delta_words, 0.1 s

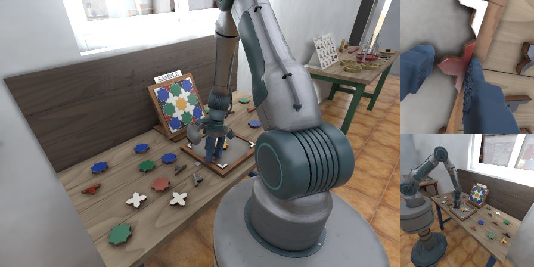R 14 576 684, -17 97 -18, -71 -25 -66, 39. Base. Camera 611, -2 55 83, 100 4 0

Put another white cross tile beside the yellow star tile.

R up 10 near 1 tipaway 0 B500500500
